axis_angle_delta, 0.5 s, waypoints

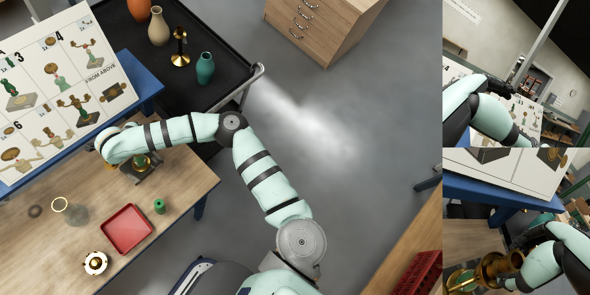R 575 -235 1082, 0 1 -100, 43 -90 -1, 33, tips 13 17 105, 20 62 106, 5 62 106. L 432 229 1434, -3 -100 -6, -96 4 -27, 81, tips 13 10 103, 18 -89 104, 3 -89 105. Base. Camera 188 -22 1952, 17 -39 -91, -80 -59 11

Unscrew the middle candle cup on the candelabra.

right position: 0.0 0.2 0.1; rotation: -0.02 0.02 -1.00 31.6; gripper: 3.3; thumb: 0.0 -0.1 0.0; middle: 0.0 0.0 0.0
left position: 0.0 0.1 0.0
base: 0.0 0.0 0.0
